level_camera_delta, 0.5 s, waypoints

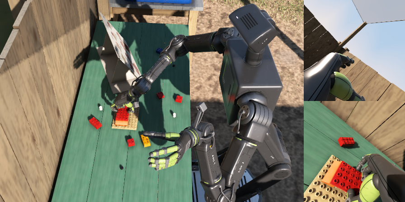R -127 1475 1246, 2 100 1, -99 1 12, 33, tips 16 15 109, 15 81 111, 6 45 62, -10 43 56, -22 42 51. L 8 890 629, -98 -16 -11, -16 35 92, 96, tips 15 12 123, 21 -106 124, 4 -106 125, -13 -107 122, -28 -104 102. Base. Camera 1512, 1 74 67, 100 -2 0

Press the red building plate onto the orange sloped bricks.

R501512501500500500485t500510498i501489498m500500500r500499500l501499500 L500500500 B500500500
